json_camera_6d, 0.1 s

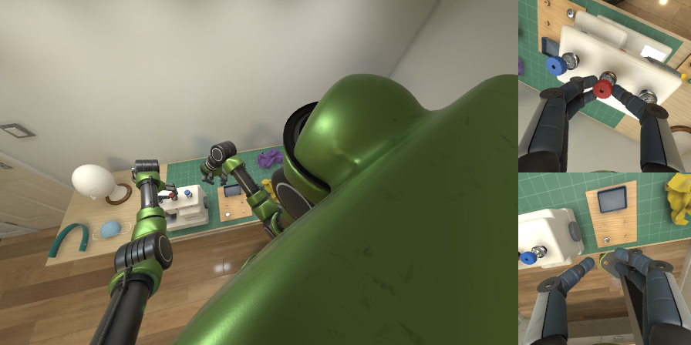R -204 47 837, 0 52 85, 99 -10 7, 28, tips 0 -23 146, 12 22 147, -12 22 147. L -440 112 860, 21 40 89, -85 53 -3, 17, tips 0 17 145, 12 -18 146, -12 -17 146. Base. Camera 1832, 0 -53 -85
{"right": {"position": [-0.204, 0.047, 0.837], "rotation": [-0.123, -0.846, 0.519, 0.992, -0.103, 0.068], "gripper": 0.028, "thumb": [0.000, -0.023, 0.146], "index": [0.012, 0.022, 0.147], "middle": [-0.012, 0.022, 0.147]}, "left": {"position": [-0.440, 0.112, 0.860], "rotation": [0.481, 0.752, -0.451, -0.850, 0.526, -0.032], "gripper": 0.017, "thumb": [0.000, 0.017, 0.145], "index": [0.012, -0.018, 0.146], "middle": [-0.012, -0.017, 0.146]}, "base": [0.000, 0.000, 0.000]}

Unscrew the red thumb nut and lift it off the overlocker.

{"right": {"position": [-0.204, 0.047, 0.837], "rotation": [-0.123, -0.846, 0.519, 0.992, -0.102, 0.068], "gripper": 0.028, "thumb": [0.000, -0.023, 0.146], "index": [0.012, 0.022, 0.147], "middle": [-0.012, 0.022, 0.147]}, "left": {"position": [-0.439, 0.112, 0.859], "rotation": [0.895, 0.381, -0.232, -0.433, 0.867, -0.247], "gripper": 0.002, "thumb": [0.000, -0.005, 0.135], "index": [0.012, -0.001, 0.140], "middle": [-0.012, -0.002, 0.140]}, "base": [0.000, 0.000, 0.000]}
